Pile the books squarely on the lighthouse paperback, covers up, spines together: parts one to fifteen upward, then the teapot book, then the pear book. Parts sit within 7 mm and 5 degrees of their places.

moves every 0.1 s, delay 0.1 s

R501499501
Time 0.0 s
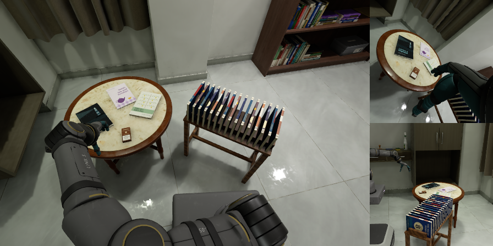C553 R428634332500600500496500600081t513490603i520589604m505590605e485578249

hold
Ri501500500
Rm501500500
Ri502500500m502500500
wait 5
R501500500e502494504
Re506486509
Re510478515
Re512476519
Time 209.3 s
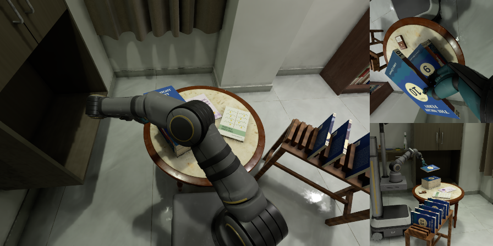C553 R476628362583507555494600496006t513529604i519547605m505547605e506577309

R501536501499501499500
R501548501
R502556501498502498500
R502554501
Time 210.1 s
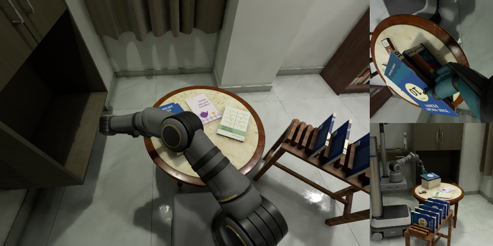C553 R476657362585507553495600495006t512529604i520547605m505547605e500592313

R500512499
R500506500501500501500
hold
hold
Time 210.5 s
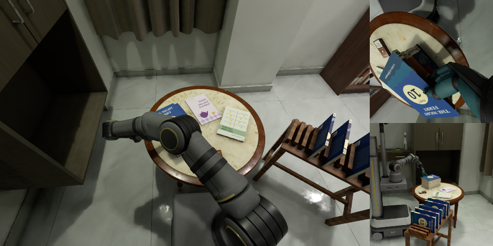C553 R476661362585507553494600496006t512530604i520548605m505548605e499594313

hold
R500500500t501511496i499495498m500496498
R500500499t500501500i500499500m500499500
R500501500t500499500i500501500m500501500
Rt500499500i500502500m500502500
R500500500t500499500i500503500m500503500
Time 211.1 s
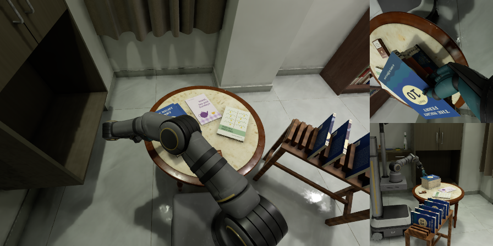C553 R476661362585507553494600496010t512527605i520549606m505549605e499594313

R498500498t500498499i500503500m500503500
R494500495500499500500t500494499i500507500m500507500
R489499492500497500500
R486498490500495500500t501497500m500504500e496502497
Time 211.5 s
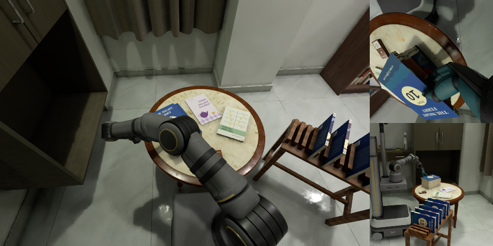C553 R474662361584507554494600496021t512522604i520555606m505555605e498595312

R485495492500493500500e497498496
R486489499500491500500e499495497
R489482507500490500500
R496485511500492500500
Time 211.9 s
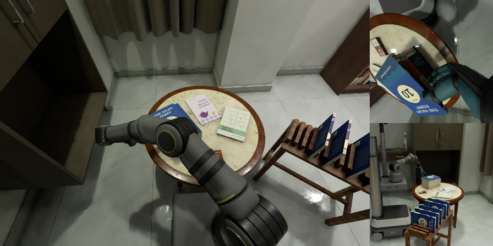C553 R469659360578507562495600496023t513521604i520557606m505557605e497593311

R502491510500495500500
R505497507
R505499505
R505500503
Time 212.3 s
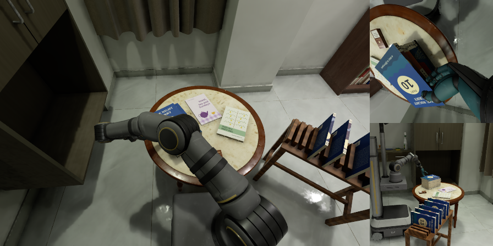C553 R469657363576507565495600495023t513521604i520557606m505557605e499591311

R505499503
R505499502
R504499503
R504500502
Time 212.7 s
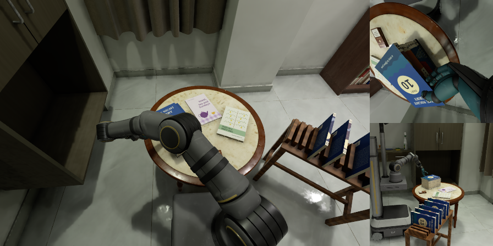C553 R471656364576507565495600496023t513521604i520557606m505557605e499591312

R504500503
R504499502
R504499503
R504499502
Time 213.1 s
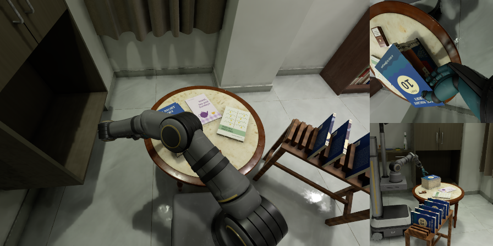C553 R472656364576507565495600496023t513521604i520557606m505557605e500590312

R504500502t500501500i499500499
R504500502
R504500503
R504499503
